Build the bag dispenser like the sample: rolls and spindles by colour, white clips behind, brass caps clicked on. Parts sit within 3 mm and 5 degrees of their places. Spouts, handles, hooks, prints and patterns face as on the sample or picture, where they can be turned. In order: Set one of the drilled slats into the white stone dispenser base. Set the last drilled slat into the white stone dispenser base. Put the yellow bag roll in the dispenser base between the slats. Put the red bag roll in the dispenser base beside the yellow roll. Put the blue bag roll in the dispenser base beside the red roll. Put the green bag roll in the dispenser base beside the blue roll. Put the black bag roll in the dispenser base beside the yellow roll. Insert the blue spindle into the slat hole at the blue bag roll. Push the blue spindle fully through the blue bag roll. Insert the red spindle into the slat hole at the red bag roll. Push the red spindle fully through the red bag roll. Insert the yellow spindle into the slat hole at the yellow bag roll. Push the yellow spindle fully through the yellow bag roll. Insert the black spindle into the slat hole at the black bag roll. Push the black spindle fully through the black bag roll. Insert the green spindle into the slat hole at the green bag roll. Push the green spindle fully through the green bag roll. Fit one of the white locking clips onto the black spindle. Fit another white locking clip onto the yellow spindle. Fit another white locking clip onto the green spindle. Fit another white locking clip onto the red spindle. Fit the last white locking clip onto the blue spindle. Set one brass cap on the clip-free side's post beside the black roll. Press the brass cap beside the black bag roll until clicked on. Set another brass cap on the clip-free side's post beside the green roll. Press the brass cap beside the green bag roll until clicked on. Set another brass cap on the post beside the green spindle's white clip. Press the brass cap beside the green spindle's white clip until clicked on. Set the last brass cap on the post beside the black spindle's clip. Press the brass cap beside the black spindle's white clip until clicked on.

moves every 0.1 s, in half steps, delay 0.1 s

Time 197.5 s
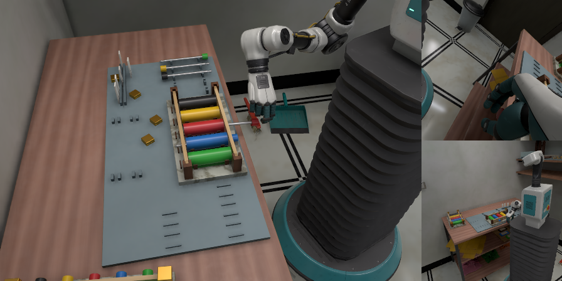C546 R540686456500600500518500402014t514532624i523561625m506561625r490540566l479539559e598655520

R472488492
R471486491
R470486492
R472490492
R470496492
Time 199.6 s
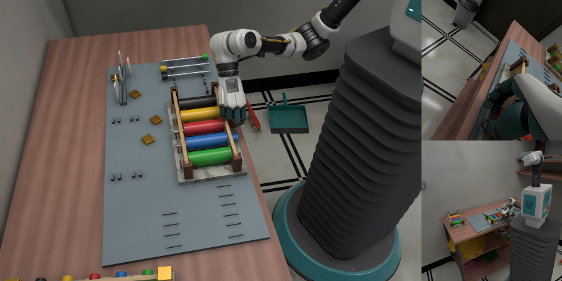C546 R519684452501600500518500402014t514532624i523561625m507562625r490540566l479539560e580652509

hold
hold
R506494500m499499500
R510488501t501499500i500501500m499501500
R507470504500504500500
R501450508500510500500
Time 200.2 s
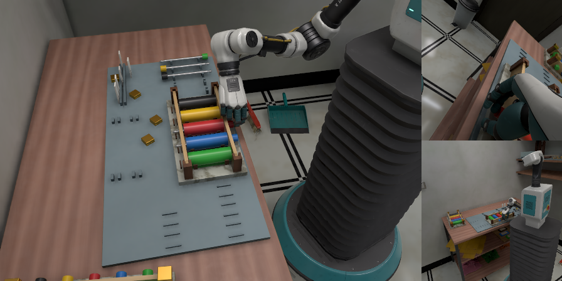C546 R520683453500600500518500402015t515532624i523562625m506562625r490540566l479539560e581652510

R489438522500526500500
R479440537500544500500
R473456550500560500500
R467474556500568500500
R466490558500570500500
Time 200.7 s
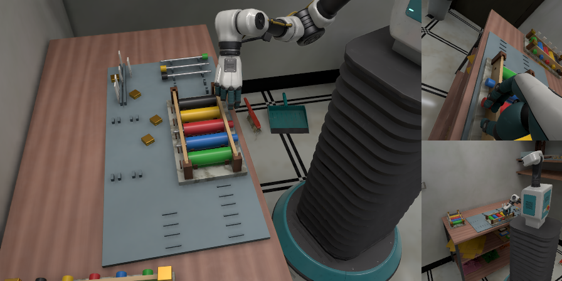C546 R514670463500600500478500402016t515531624i523562625m506563625r490540566l479539560e579644529

R465496557500572500500
R465498557500570500500
R465496557500570500500
R465498557502570501500
R465498557502572501500
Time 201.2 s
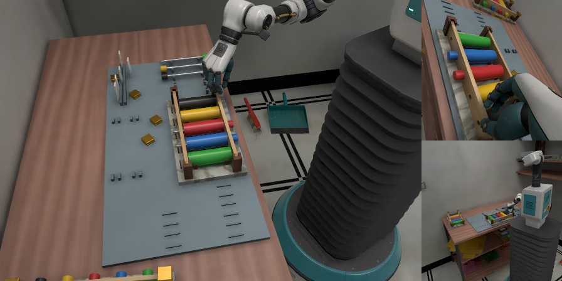C546 R506670476501600500430500428016t515531624i523562625m506563625r490540566l479539560e583637543

R466498558502572501500
R466498558500572500500
R465498557500572500500
R463498558502572501500
R463498558502572501500
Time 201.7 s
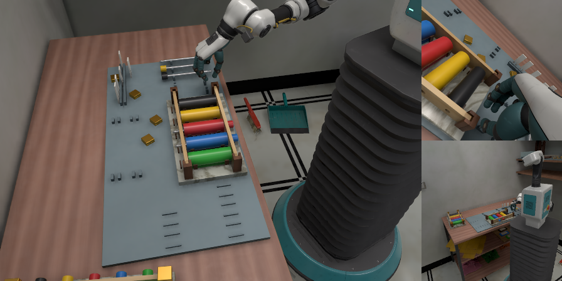C546 R496670493500600499401500489016t515531624i523562625m506563625r490540566l479539560e585638542

R465500557501572498500
R465498557501570498500
R465498557501570498500
R465498557502572501500
R466498558502572501500
